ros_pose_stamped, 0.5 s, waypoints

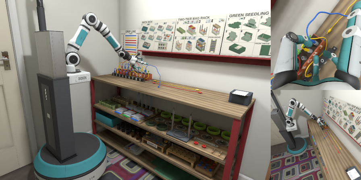R 725 -166 935, 77 -34 -54, -50 22 -84, 43, tips 0 -29 133, 112 -36 130, 17 24 133, -17 24 133, -113 -36 129. Base. Camera -622 -1312 1173, 71 65 -27, 68 -74 2
pose: {position: {x: 0.7247, y: -0.1661, z: 0.9348}, orientation: {x: -0.479, y: 0.737, z: -0.401, w: 0.260}}
gripper: {position: 0.0425}
thumb: {thumb_x: 0.0000, thumb_y: -0.0287, thumb_z: 0.1328}
index: {index_x: 0.1117, index_y: -0.0363, index_z: 0.1303}
middle: {middle_x: 0.0174, middle_y: 0.0240, middle_z: 0.1326}
ring: {ring_x: -0.0171, ring_y: 0.0239, ring_z: 0.1325}
little: {little_x: -0.1129, little_y: -0.0362, little_z: 0.1292}
base: {forward: 0.0000, left: 0.0000, turn_left: 0.000}

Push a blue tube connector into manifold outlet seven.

pose: {position: {x: 0.6580, y: -0.1734, z: 0.9617}, orientation: {x: -0.352, y: 0.805, z: -0.368, w: 0.304}}
thumb: {thumb_x: 0.0000, thumb_y: -0.0280, thumb_z: 0.1330}
index: {index_x: 0.1131, index_y: -0.0365, index_z: 0.1289}
middle: {middle_x: 0.0174, middle_y: 0.0239, middle_z: 0.1326}
ring: {ring_x: -0.0168, ring_y: 0.0237, ring_z: 0.1323}
little: {little_x: -0.1133, little_y: -0.0362, little_z: 0.1290}
base: {forward: 0.0001, left: -0.0001, turn_left: 0.000}
